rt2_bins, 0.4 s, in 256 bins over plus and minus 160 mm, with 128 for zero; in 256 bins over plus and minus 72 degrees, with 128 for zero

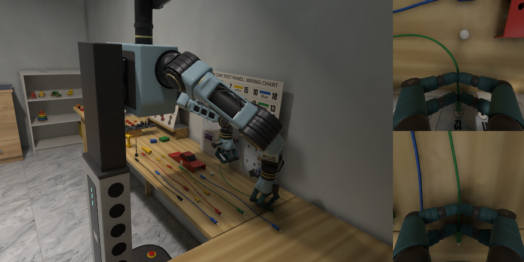R 396 -344 -6, 0 3 -100, 100 -2 0, 0, tips 19 -6 110, 19 8 110, -19 10 108, -19 -10 108. L 460 -51 46, 2 -7 -100, 1 100 -7, 0, tips 19 6 110, 19 -8 110, -19 -9 109, -19 9 108. Base. Camera -366 -887 593, 57 76 -31, 81 -59 5

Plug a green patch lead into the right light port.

0 128 128 128 128 128 128 255 128 128 128 128 128 128 128 128 128 128 128 128 137 128 128 128 128 128 255 128 119 117 128 142 110 128 142 113 128 114 112 128 128 128
